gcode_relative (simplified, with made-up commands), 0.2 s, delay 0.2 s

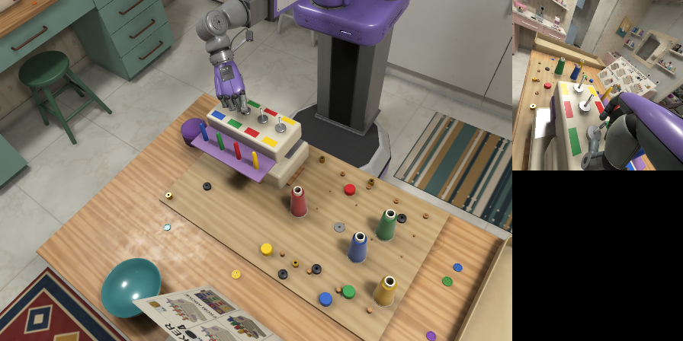R 639 52 218, -4 17 -99, 72 69 9, 18, tips 17 22 105, 17 74 105, 6 36 87, -9 31 78, -18 32 70. Base. Camera 1222 606 1037, -42 -40 -81, -56 82 -11

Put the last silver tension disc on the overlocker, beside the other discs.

G91 G1 X-0.4 Y-0.4 Z26.1 A0.0 B0.0 C0.0 S18.0
